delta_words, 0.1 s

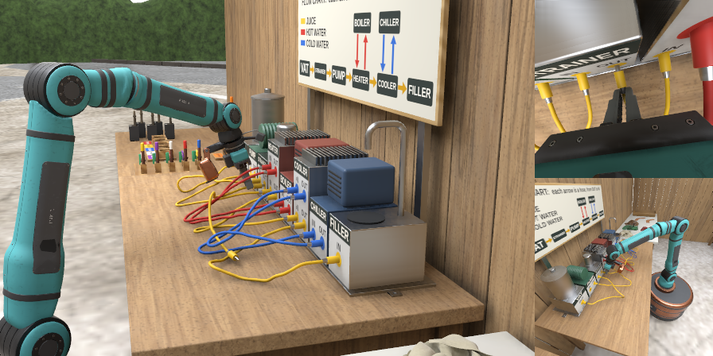R -63 476 1824, 31 95 8, 24 0 -97, 8. Base. Camera 536, 0 24 97, 100 1 0

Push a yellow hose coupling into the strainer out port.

R right 12 away 3 tipright 1 close 7
